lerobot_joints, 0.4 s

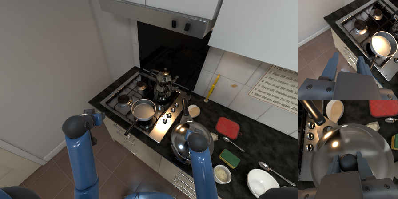R joints -6 -16 132 -18 -85 30, 428 -250 216, 51 -26 -82, -46 -89 0, 41. L joints 7 -3 145 1 -100 -1, 470 259 348, 66 6 -74, 10 -100 0, 46. Torso joints 839. Base. Head 0 50. Camera 108 0 911, 64 0 -77, 0 -100 0
{"right_j1.pos": -5.8, "right_j2.pos": -16.5, "right_j3.pos": 132.2, "right_j4.pos": -18.2, "right_j5.pos": -85.4, "right_j6.pos": 29.8, "right_grip.pos": 43, "left_j1.pos": 6.9, "left_j2.pos": -3.3, "left_j3.pos": 144.7, "left_j4.pos": 0.9, "left_j5.pos": -99.5, "left_j6.pos": -0.8, "left_grip.pos": 49, "t1.pos": 839.2, "forward.pos": 0.0, "left.pos": 0.0, "turn_left.pos": 0.0, "pan.pos": 0.1, "tilt.pos": 50.0}

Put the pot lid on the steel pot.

{"right_j1.pos": -5.9, "right_j2.pos": -16.5, "right_j3.pos": 131.8, "right_j4.pos": -18.3, "right_j5.pos": -85.2, "right_j6.pos": 29.8, "right_grip.pos": 64, "left_j1.pos": 6.9, "left_j2.pos": -3.3, "left_j3.pos": 144.7, "left_j4.pos": 0.9, "left_j5.pos": -99.5, "left_j6.pos": -0.8, "left_grip.pos": 49, "t1.pos": 839.3, "forward.pos": 0.0, "left.pos": 0.1, "turn_left.pos": 0.0, "pan.pos": 0.2, "tilt.pos": 49.9}
